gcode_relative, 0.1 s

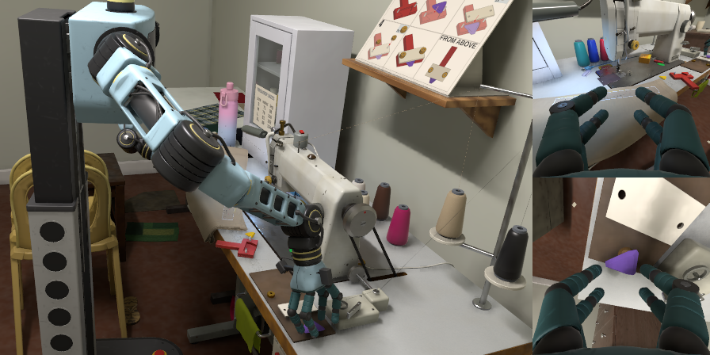R 476 -421 38, 20 -27 -94, 80 60 0, 49, tips 19 -33 131, 19 33 131, -19 34 131, -19 -33 131. L 233 257 96, 90 -35 -26, -36 -93 0, 36, tips 19 26 131, 19 -26 131, -19 -26 131, -19 26 131. Base. Camera 178 -1288 738, 17 90 -39, 99 -15 8

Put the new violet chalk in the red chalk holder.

T1 G91 G1 X-0.2 Y-0.5 Z-1.0 A0.0 B0.0 C0.0 S49.5
T2 G91 G1 X0.0 Y0.0 Z0.0 A0.0 B0.0 C0.0 S36.6
